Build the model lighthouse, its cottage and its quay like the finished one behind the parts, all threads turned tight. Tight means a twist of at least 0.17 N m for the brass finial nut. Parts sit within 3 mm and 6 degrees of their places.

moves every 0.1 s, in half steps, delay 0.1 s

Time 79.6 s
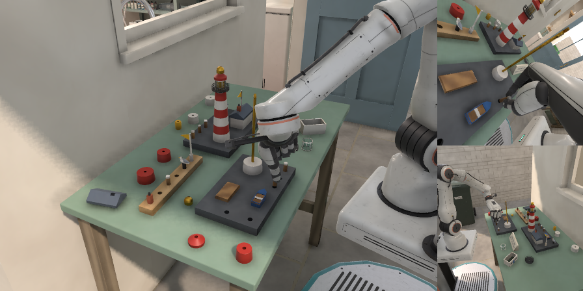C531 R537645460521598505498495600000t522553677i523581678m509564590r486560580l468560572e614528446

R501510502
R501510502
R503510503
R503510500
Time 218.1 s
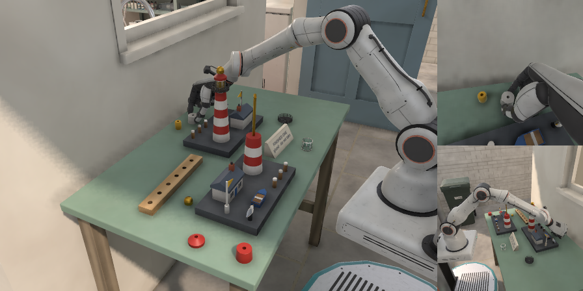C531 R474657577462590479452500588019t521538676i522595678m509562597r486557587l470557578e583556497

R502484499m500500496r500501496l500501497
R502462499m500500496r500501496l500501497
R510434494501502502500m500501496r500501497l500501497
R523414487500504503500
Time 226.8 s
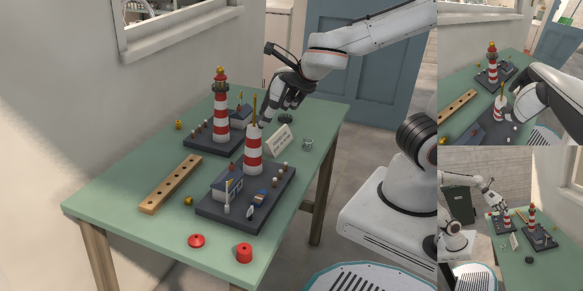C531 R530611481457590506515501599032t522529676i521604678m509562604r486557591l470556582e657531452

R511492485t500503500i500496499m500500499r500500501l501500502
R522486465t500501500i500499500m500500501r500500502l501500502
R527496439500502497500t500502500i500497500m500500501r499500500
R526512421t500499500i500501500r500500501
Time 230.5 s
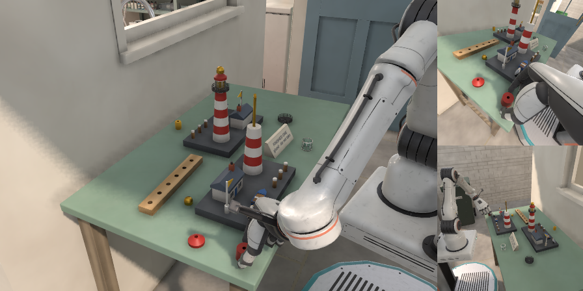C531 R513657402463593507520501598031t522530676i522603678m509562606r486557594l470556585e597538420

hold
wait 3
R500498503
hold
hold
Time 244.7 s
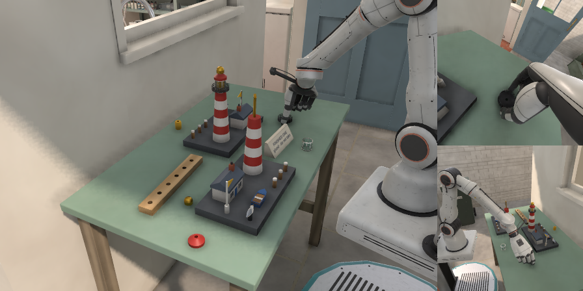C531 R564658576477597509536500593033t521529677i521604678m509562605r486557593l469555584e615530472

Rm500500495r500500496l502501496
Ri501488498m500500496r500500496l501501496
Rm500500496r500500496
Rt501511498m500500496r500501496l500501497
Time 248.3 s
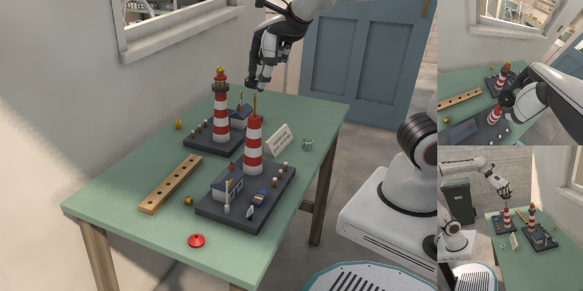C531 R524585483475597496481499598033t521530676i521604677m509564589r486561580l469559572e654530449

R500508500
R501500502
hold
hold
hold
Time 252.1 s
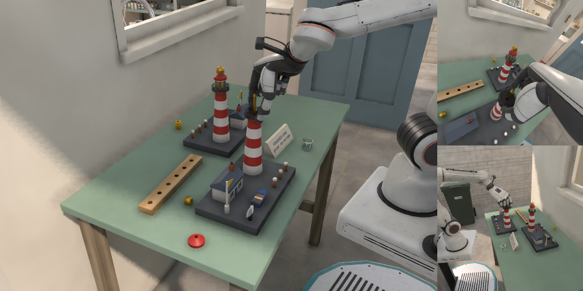C531 R525607482474597495481500598032t521531676i521604677m509564589r486561580l469559572e654530449

hold
Rt500506499i501494499
R501500502t499500500i500499500
Rt500499500i500501500
Rt500498500i500501500
Rt500498500i500502500
R501496502t500497500i500503500
R506478500t500493500i500507500m500498506r500497504l501498504
R511458504i500505500m500497510r500496505l500498504
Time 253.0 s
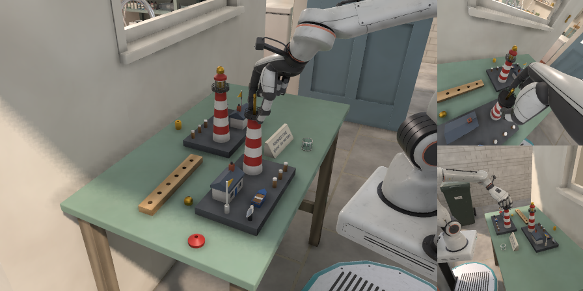C531 R525607482475597495481500598037t521527677i521607678m509564589r486561580l469559572e654530448

R514450504i500502500m500497511r500497509l501497508
R514454504m500500509r500500506
R507470502m500501506r500500504l501500504
Rm500501504r500500503l500500502
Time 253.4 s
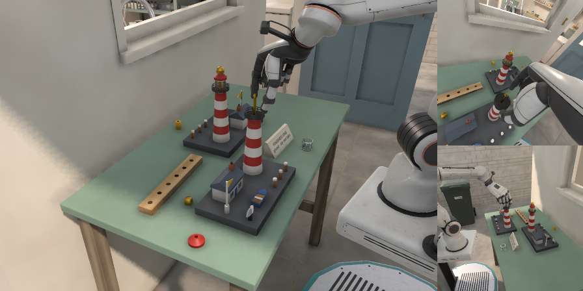C531 R527597483474596495481500598044t521522676i521612678m509561601r486557588l469556580e658531448

Rr500500503l500500503
R501500502r500500503
R501496502t500504500i500498500m500500501r500500503l501500502
R501476504500500506500t500509500i500492500
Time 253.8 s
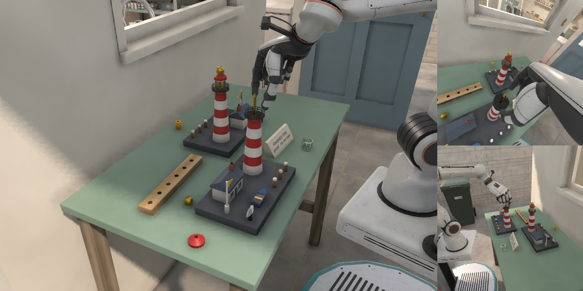C531 R527596483474597495480500598044t521521676i521612678m509562605r486558592l469556583e658531448

R497456508499498508500t500513500i500489500
R468452515497494505500i500489500
R432464523496492498500t500503500i500498500m500500499r500500499
R406488527495486491500i500500501m499500500r500499500
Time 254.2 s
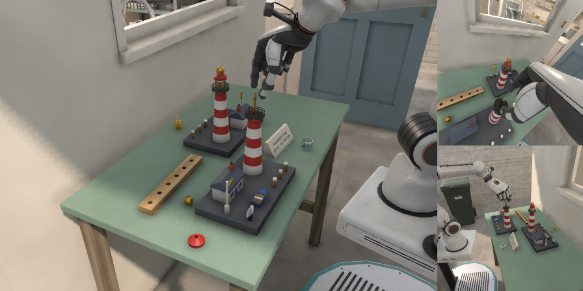C531 R525589484471595493478500598027t521533677i522601678m509562605r486557594l470556584e657531447

R399510525495478488500t501499500i500499500
R396524525494474490500t501505499i500494499m500500499r500500499l500500499
R394530524492472491500t500502500i499497500m500500501r500501500l500500501
R396536527493472492500t500502500i500497500m501500500l500499500
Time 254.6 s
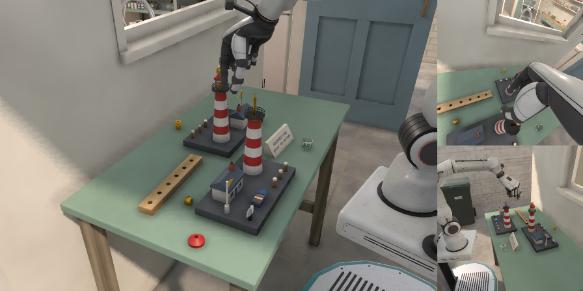C531 R504589489481597485465507593026t522534676i522599678m508562605r486557594l470556584e633526449

R403538532495472497500t500506499i501493499m500500497r500501497l500500498
R407540542496472501500t500499500i500499500m500500501r499500500l501500500
R413540550497474503500i499502500r500499501l500500501
R422542560498476504500
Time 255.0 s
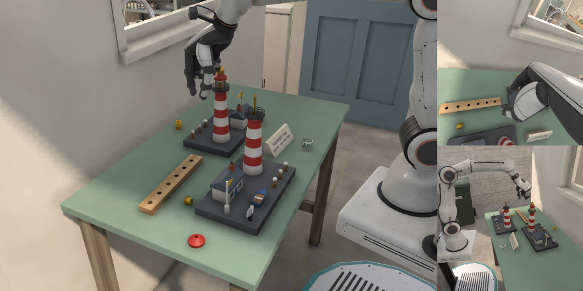C531 R482598496492597478446514583018t522538676i522594677m509561603r486558592l470556583e609529456

R433542572498478507500r500500501
R447544582499480508500
R457542591502482509500
R471540595504484510500l501500500
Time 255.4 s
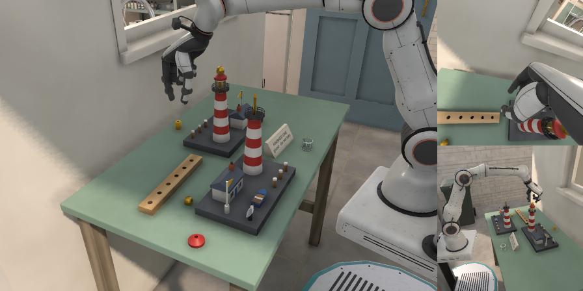C531 R467607511495597475432515571024t521535676i521598678m509561606r486557594l469555585e591537466

R482538601505484512500
R491538601505486512500
R496540602506486513500
R499546599508488512500
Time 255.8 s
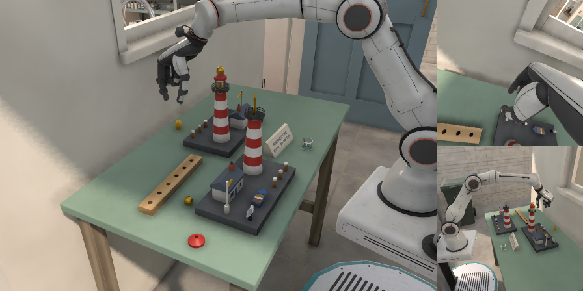C531 R461616532493597477422509562024t521534676i521598678m509561606r486557594l470555585e583544477

R501548595509488511500
R499558589508488509500
R499568584508492509500
R500578567504496505500
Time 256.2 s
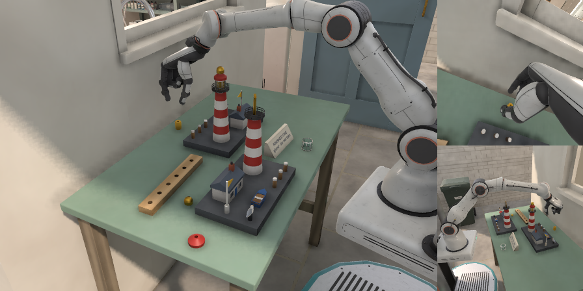C531 R460627552489598481416501554024t521534676i521598678m509561606r486557594l470555585e579553488

R501578550
R501568526500500500500
R502548509
R501524502500500500500
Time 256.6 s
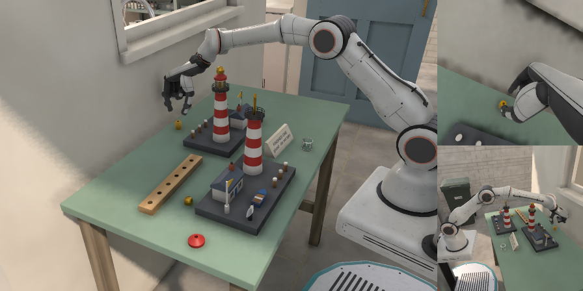C531 R459643564489598481414500552024t521534676i521598678m509561606r486557594l470555585e575563496

hold
hold
hold
hold
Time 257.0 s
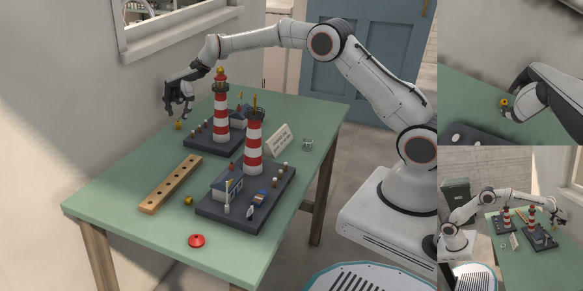C531 R459647564489598481414500552024t521534676i521598678m509561606r486557594l470555585e574564497

hold
R503498497
hold
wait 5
R502508499502502499500
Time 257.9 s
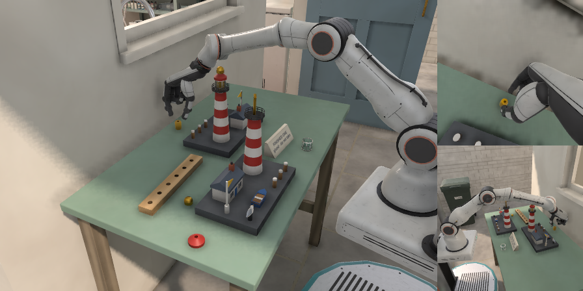C531 R459647564489598481414500552024t521534676i521598678m509561606r486557594l470555585e574564497

R503520497503502500500
R502528496
R502526499
R502522499
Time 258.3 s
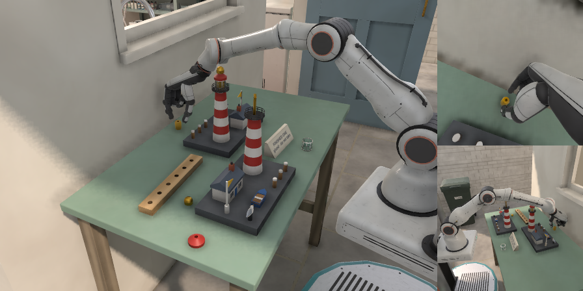C531 R459651564489598483415499552024t521534676i521598678m509561606r486557594l470555585e574564497

R503512500
R503502500
hold
hold
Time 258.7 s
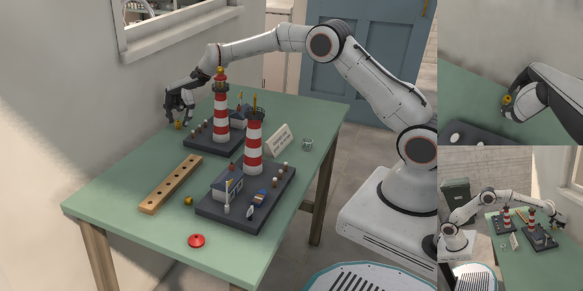C531 R459654564489598483415499552024t521534676i521598678m509561606r486557594l470555585e574565497

Rt500505500i500495500
Rt500510500i500490500
Rt500511500i501489500
Rt500510500i501490500
Rt500501499i500497499m500500499r500500499l500500499
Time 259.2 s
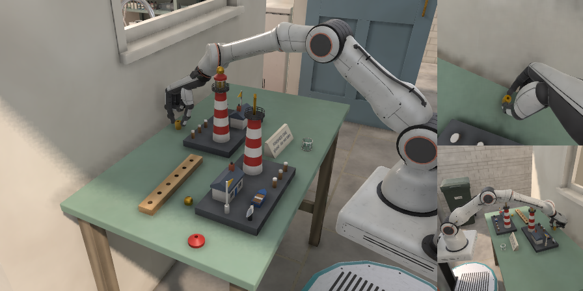C531 R459654564489598483415499552009t522544676i522589678m509561606r486557594l470555585e574565497

Rt500505498i500494498m500500496r500500496l500501497
Rt500510497i501490496m500499495l501500496
Rt501511497m500500495r500500496l501501496
Ri501491497m500500495r500500496l501501496
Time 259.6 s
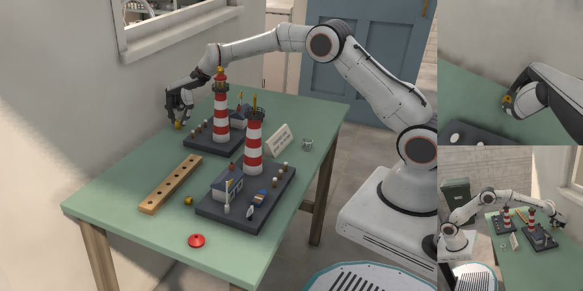C531 R459654564489598483415499552007t521545676i522586677m509561602r486557590l470556582e574565497

Rm500500495r500500496
Rm500500496r500501496l501501497
Rm500500496r500501496l500501497
Rm500500496r500501496l500501497
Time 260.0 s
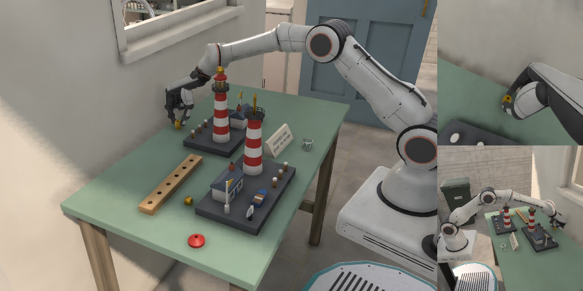C531 R459654564489598483415499552007t522546676i522586677m509562596r486557586l470557577e574565497

R502486499m500500496r500501496l500501497
R503464497m500500496l500501497
R505442485500498500500m500501497r499501497
R512430463500496500500
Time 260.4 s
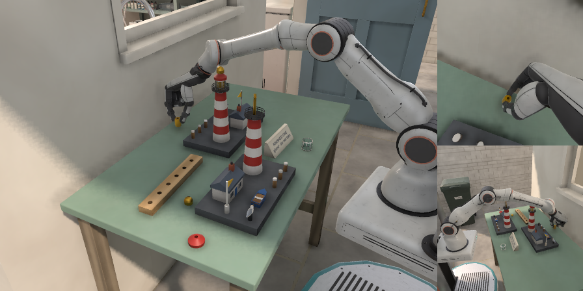C531 R460649563488598483415499552007t522546676i522586677m509562591r486558581l469559573e574564497

R519428440500492500500m500502498r499502499
R525430425500488497500
R526434418496486495500
R527438415495486494500
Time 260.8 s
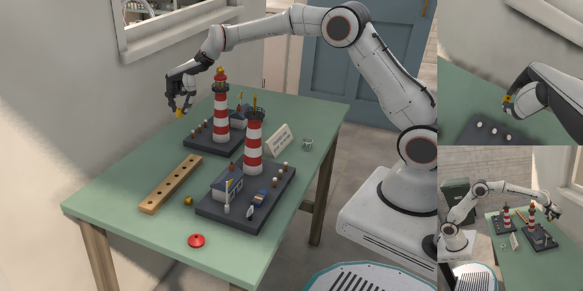C531 R464635550490598482412499547008t522546676i522586677m509564589r485560580l469559573e580552489

R528442414495484494500
R530442413496484495500
R534440414496484495500
R539440417496486495500
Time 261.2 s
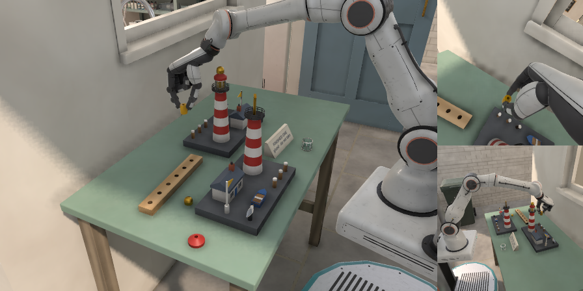C531 R470622531494598480407502537008t522546676i522586677m509564589r485560580l469559573e588542479

R545442421496486495500
R550440424497486497500
R554440428497486497500
R561440433497488497500
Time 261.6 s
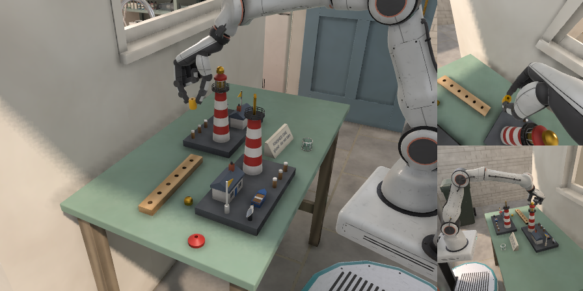C531 R480610514498598479404504528008t522546676i522586677m509564589r485560580l469559573e599534470

R566440436496490498500
R572440439497490500500
R574442445499490498500
R578442450499492498500
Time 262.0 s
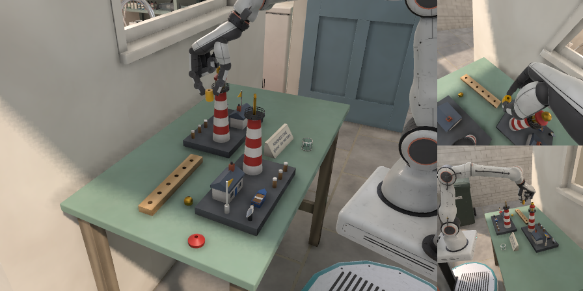C531 R494597501498598478402503521008t522546676i522586677m509564589r485560580l469559573e614528460

R581444453500492500500
R584446453501494502500
R582450451501496504500
R581458453501496504500
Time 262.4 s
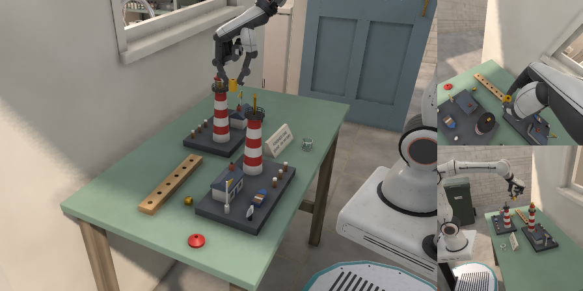C531 R511585490497598480402500518008t522546676i522586677m509564589r485560580l469559573e631526449

R566480463
R544506477
R522518489
hold
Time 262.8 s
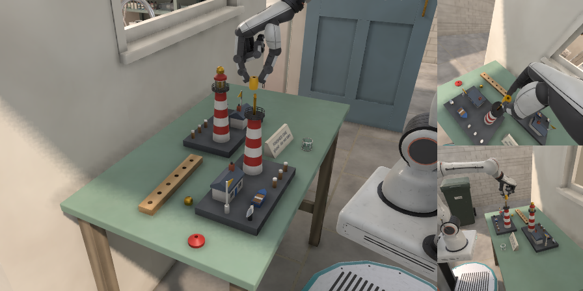C531 R523583483495598480401498516008t522546676i522586677m509564589r485560580l469559573e645528439

hold
R501500502
hold
hold
hold
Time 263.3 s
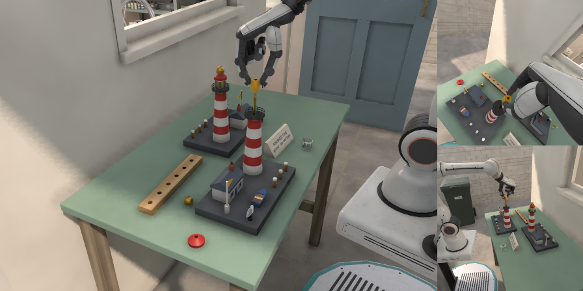C531 R523584483496598480401499516008t522546676i522586677m509564589r485560580l469559573e646529439

R500500503
hold
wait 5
R503502500
R504506499502500499500
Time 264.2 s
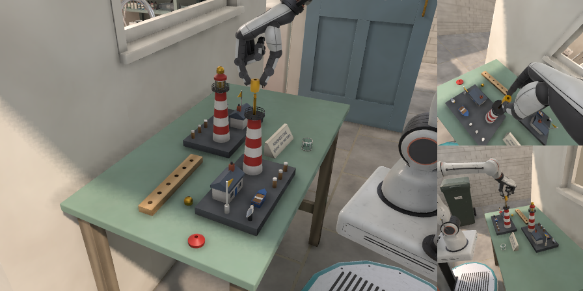C531 R523584483496598480401499516008t522546676i522586677m509564589r485560580l469559573e645528439

R503508497
R502510499
R503512500
R503512500
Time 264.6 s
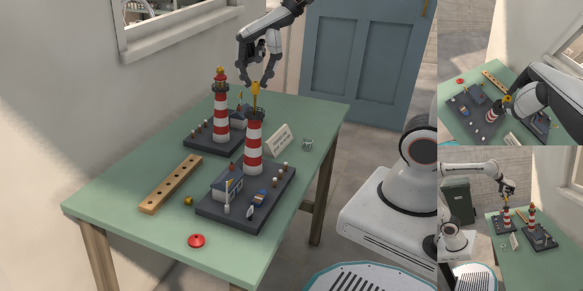C531 R524586483497598481401500516008t522546676i522586677m509564589r485560580l469559573e646529439

R501508502
R501504502
hold
hold
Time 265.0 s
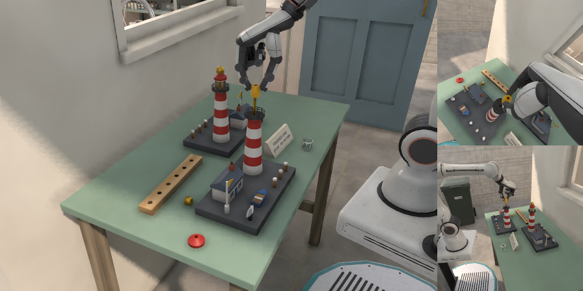C531 R524588483497598480401500516008t522546676i522586677m509564589r485560580l469559573e646529439

R502502499
R502522499
R501544502
R501556502
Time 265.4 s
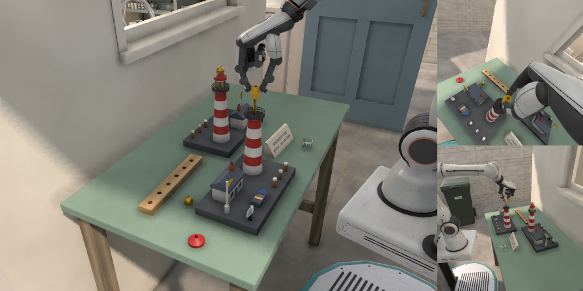C531 R524590483497598481401500516008t522546676i522586677m509564589r485560580l469559573e646529439

R503556500
R503542500
R503522500
R503508500
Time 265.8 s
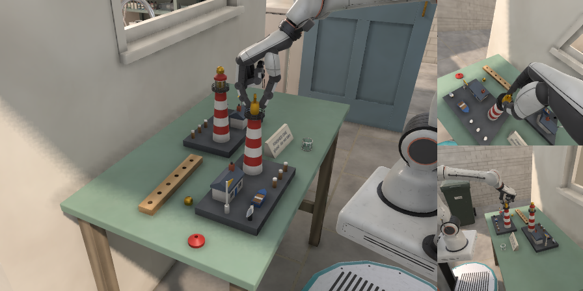C531 R524601483497598480401500516008t522546675i522587677m509564589r485560580l469559573e645528440

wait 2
Rt500505499i501495499
Rt499500500i500499500
R501500502t500499500i500501500
Rt500498500i500502500
Rt500498500i500502500
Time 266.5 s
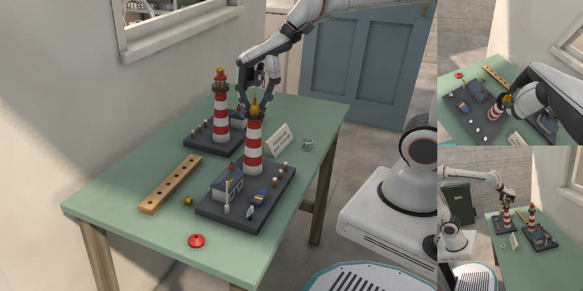C531 R524602483497598480401500516010t522545676i522588677m509564589r485560580l469559573e645528440

R503496500t500497500i500503500
R501478504t500497500i500503500
R502458509t500497500i499503500m500500503r500499502l500499502
R502450511t500497500i499503500m500495506r500498506l500498505
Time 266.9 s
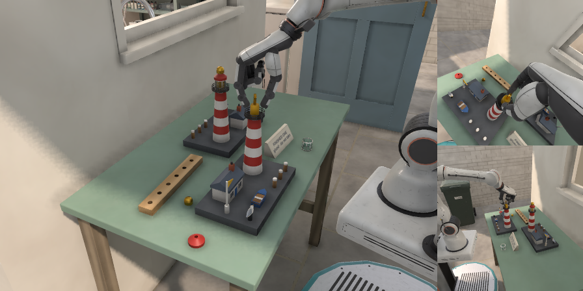C531 R524599483497598480401500516015t521541676i522592677m509564589r485560580l469559573e645528439

R504454510t500497501m499498511r500499505l500498504
R502470506i500502501m500499505r500499509l501498507
Rt500498501m499501509r500499507l501499506
Rm500501507r500499507l501499506
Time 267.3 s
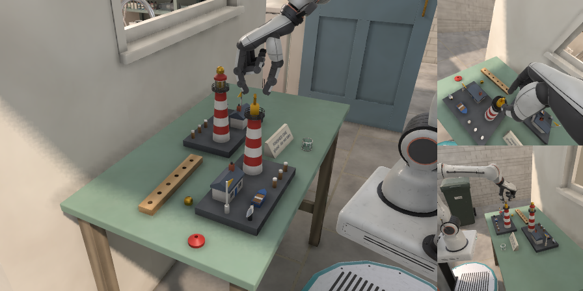C531 R524591485496598481401500516019t521538677i521596678m509561597r486558589l469556580e645528439

Rr500500503
R501498504t500499500i500501500m500501503
R507494520500498500500t500494500i500506500r500500501
R516494542500496500500
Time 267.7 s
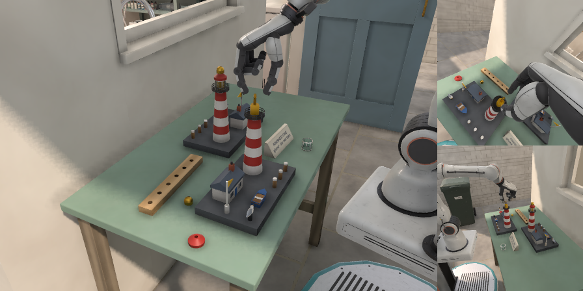C531 R524591486497598481401500516021t521537677i522597679m509562605r486557593l469555584e645528439

R524512564500494500500
R529538578503492500500
R531558584504490499500
R536564580504488499500
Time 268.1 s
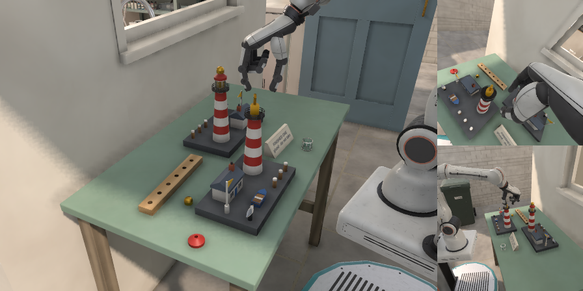C531 R529596500497598482401499510029t521531677i522602679m509562605r486557594l469555584e639527441

R545570572504488499500
R554570564504488499500
R563570554504488499500
R572570543504488499500
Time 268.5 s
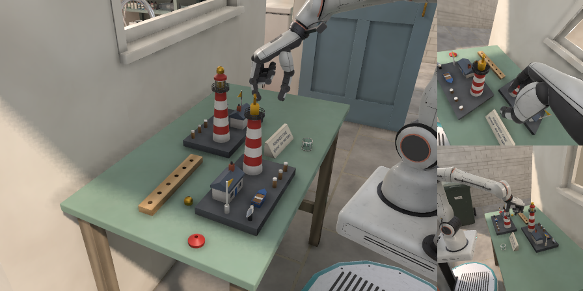C531 R539611516499599484400499501029t521531677i522602679m509562605r486557594l469555584e631526447

R579570529506488498500
R585568518506486498500
R586566507504486499500
R586568504504488499500
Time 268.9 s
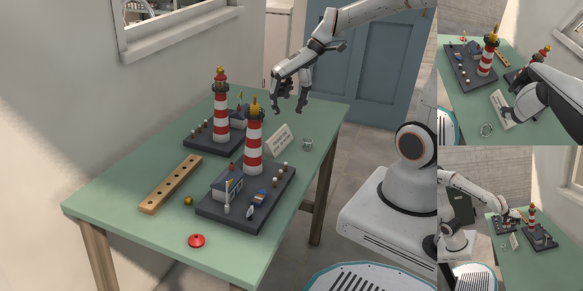C531 R557626522500599487400499491029t521531677i522602679m509562605r486557594l469555584e629526450

R576568502503490497500
R565568501503492497500
R541560501
R521548500
